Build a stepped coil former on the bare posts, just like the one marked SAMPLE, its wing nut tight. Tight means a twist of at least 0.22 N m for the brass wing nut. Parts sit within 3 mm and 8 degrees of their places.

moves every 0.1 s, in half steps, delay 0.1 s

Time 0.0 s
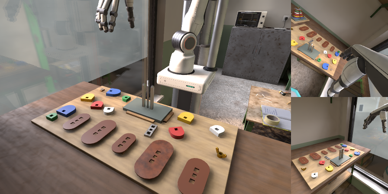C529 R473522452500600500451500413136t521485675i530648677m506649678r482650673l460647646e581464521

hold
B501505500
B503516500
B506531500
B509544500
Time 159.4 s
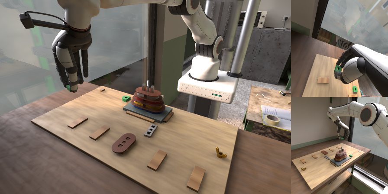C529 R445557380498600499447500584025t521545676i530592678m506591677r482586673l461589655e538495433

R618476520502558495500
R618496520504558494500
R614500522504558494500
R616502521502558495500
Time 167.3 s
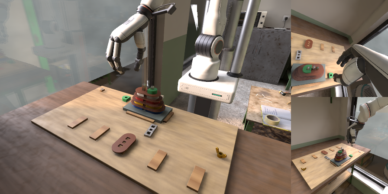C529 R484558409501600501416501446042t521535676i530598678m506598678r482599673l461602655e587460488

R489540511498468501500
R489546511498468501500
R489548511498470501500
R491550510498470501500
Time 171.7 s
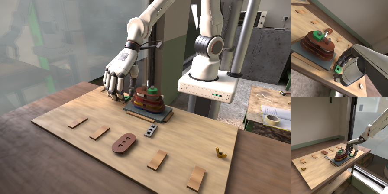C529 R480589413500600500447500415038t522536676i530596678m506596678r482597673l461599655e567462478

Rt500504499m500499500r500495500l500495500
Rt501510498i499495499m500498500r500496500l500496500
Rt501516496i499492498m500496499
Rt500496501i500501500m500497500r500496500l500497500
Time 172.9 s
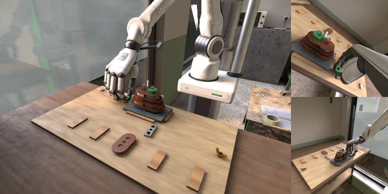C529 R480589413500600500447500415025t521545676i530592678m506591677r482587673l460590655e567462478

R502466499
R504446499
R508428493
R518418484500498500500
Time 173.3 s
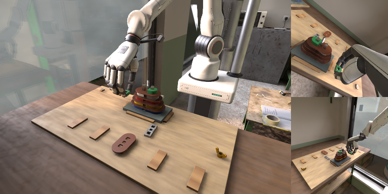C529 R481578412500600500447500415025t521545676i530592678m505591677r482586673l460589655e574460481

R534412467
R551414450500498500500
R560420440
R564428438500498500500
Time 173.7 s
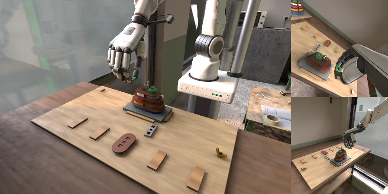C529 R491559402499600500448499415025t521545676i530592678m505591677r482586673l460589655e585460487

R552452452
R532474468499498498500
R518498484
R507510495
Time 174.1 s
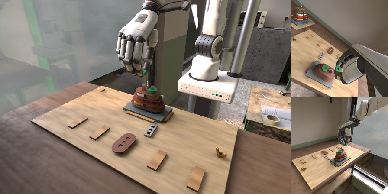C529 R499553395499600500449500414025t521545676i530592678m505591677r482586673l460589655e588460489

R500510500
hold
hold
hold
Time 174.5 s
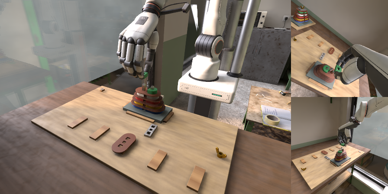C529 R499554394500600500449500414025t521545676i530592678m505591677r482586673l460589655e587460489

R503506503498504501500
R506512504496508501500
R506514504496510501500
R505516502496510501500
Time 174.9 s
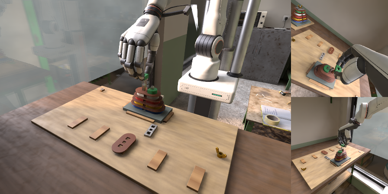C529 R500556395499600498446498416025t521545676i530592678m505591677r482586673l460589655e588460489

R503518501t503513497i500488497
R501520502
R501520502501500502500
R501520502
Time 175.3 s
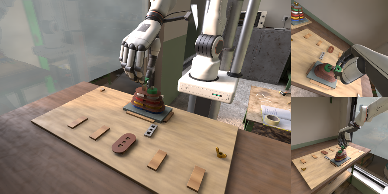C529 R500561395498600497443497418025t522544676i530591678m505590677r482586673l460589655e588460490

R501518502
R500518500500500500500
R501518502
R501516502
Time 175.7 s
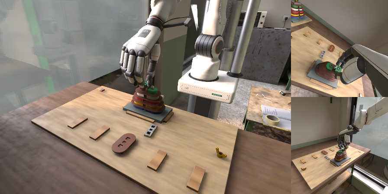C529 R500565395498600498443497418025t522544676i530591678m505590677r482586673l460589655e587460489

R501512502
R501508502
R501504502
R501504502
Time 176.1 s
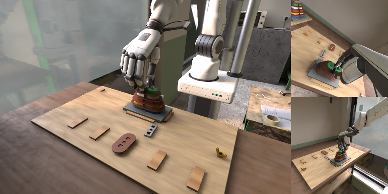C529 R500567395498600497443497418025t522544676i530591678m505590677r482586673l460589655e586460488

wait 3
Rt501507498i499494498m500498499
Rt500499500i500499500m500499500
Ri500501500m500501500r500501500l500501500
Rt500498500i500501500m500502500r500502500l500502500
Rt500498500i500502500m500503500r500503500l500503500
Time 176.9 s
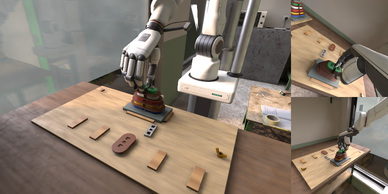C529 R500567395498600497443497418028t522543676i530593678m505591678r482586673l460590655e586460488

R500498500t500497500i500502500m500503500r500504500l500504500
R500498500t500493500i500506500m500506500r500510500l500510500
Ri500505500r500511500l500510500
Ri500503500r500508500
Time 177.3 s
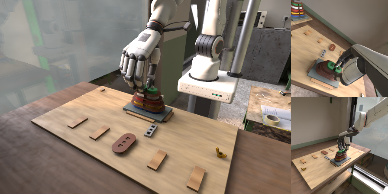C529 R500567395498600497443497418038t522538676i530598678m505596678r482594673l460598655e586460488

hold
Ri500499500
hold
R500488500
R500472500
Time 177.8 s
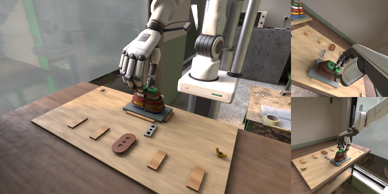C529 R500567395498600497443497418042t521535676i530599678m505598678r482599673l460602655e586460488

R499454498500504500500
R499440492500508500500
R494442481502516499500
R492464469501526497500
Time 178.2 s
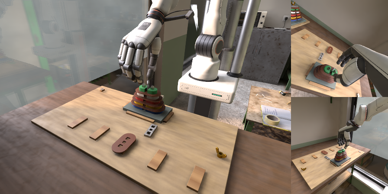C529 R500557394498600497439496421042t521535676i530598678m505598678r482599673l460602655e589460490

R490482463499530498500
R490488459500534500500
R489492457501536502500
R488498453501536502500
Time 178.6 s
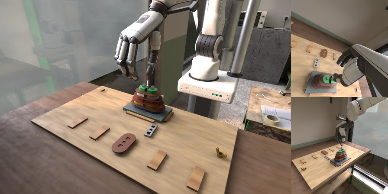C529 R497552384498600498419498441042t521535676i530598678m505598678r482599673l460602655e584460486

R485502452500538500500
R483502440500550500500
R481504430501558502500
R479512426503560501500
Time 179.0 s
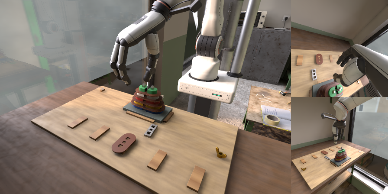C529 R493552371498600499403498475042t521535676i530598678m505598678r482599673l460602655e575461471

R480526428503558501500
R482546432500556500500
R482560438500552500500
R483570442502548499500
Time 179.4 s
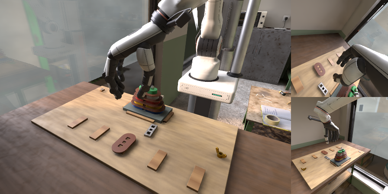C529 R489559358498600500401498514042t522535676i530598678m505598678r482599673l460602655e568468452

R485576446500546500500
R488576453500540500500
R490574463500532500500
R491560478500520500500
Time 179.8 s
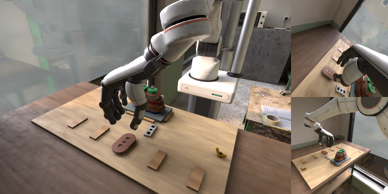C529 R486575346498600501411498546042t522535676i530598678m505598678r482599673l460602655e559485429

R497538493
R500514500
R501502502
hold
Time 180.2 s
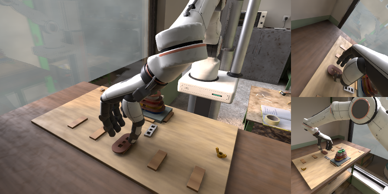C529 R485582344498600501414498551042t522535676i530598678m505598678r482599673l460602655e557493423

hold
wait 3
R500498504
hold
hold
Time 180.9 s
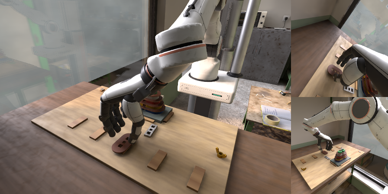C529 R485583344498600501414498551042t522535676i530598678m505598678r482599673l460602655e557493423

hold
R500502500
R500506500
R500508500
R498508501
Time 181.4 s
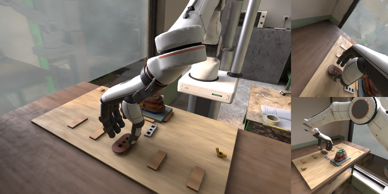C529 R485584344498600501414498551042t522535676i530598678m505598678r482599673l460602655e557493422

R499508503498502501500
R501508502
R501506502500500500500
R501504502
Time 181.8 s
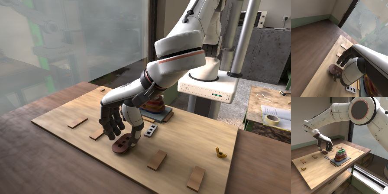C529 R485586343498600501414498552042t522535676i530598678m505598678r482599673l460602655e556494422

hold
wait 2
Rt500503501i500494500m500496501r500495500l500495500
hold
Rt500504500i500494500m500495500r500495500l501495500
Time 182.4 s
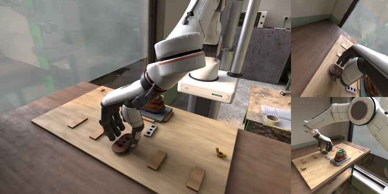C529 R485586344498600501414498552039t522536677i530595678m505596678r482597673l460600655e556494422

Rt500505500i500494500m500494500r500495500l501495500
Rt500505500i500494500m500494500r500495500l500495500
Rt500504500i500494500m500494500r500495500l500495500
R501500502t500505500i500494500m500499499r500495500l500495500
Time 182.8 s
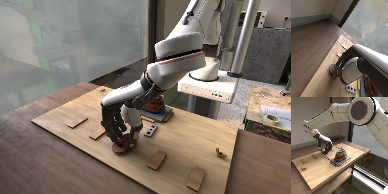C529 R485586344498600501414498552028t522541677i530589678m505591679r482591673l461594655e556494422

Rt499505500i500494500r500495500l500495500
Rt500503499i499497499m500497499r500493500l500493500
Rt501508497i499495497m501495499r500494500l500494500
Rt502514496i499492497m501494499
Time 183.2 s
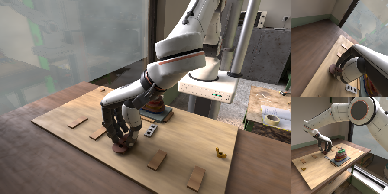C529 R485586343498600501414498552024t521542677i530585679m505589678r482583673l461586655e556494422

Rt502516496m501494498
Rm500494498
R499500503i500492497
hold
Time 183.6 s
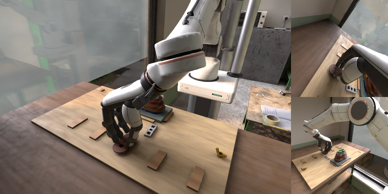C529 R485586343498600501414498552024t521542677i530585678m506589679r482581673l461583655e556494422

hold
hold
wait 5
R501496502
R501490502
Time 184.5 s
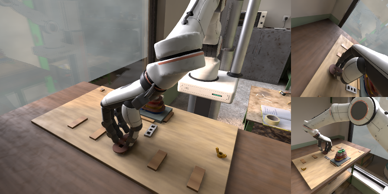C529 R485586343498600501414498552024t521542677i530585678m506589679r482581673l461583655e556494422

R502470506500496500500
R505442513500490500500
R508422527498478501500
R514418540500464500500
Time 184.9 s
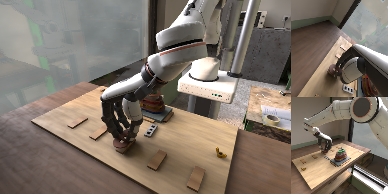C529 R486580345498600501413498548024t520542677i530585678m506589679r482581673l461583655e558490425

R520418550500456500500
R521420554500452500500
R523422558500448500500
R525436563500444500500
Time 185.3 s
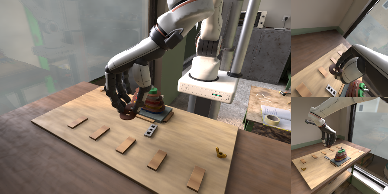C529 R490560356498600500401498513024t520542677i530585678m506589679r482581673l461583655e568469451

R527452567500442500500
R526470571500438500500
R525486570499438498500
R522496562499446498500
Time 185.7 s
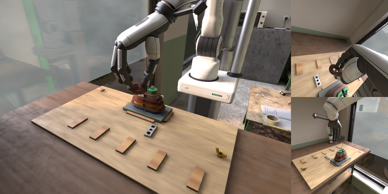C529 R496552370497600500406497467024t520542677i530585678m506589679r482581673l461583655e578461475

R519498553499454498500
R519498548499458498500
R516498545499460498500
R514498540499464498500
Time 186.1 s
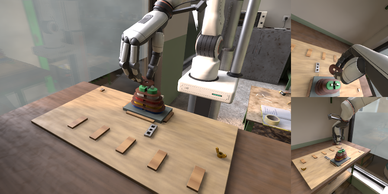C529 R500552380498600499422497438024t520542677i530585678m506589679r482581673l461583655e584460485

R513498538499466498500
R512498536499468498500
R511500532499472498500
R508506520501480497500
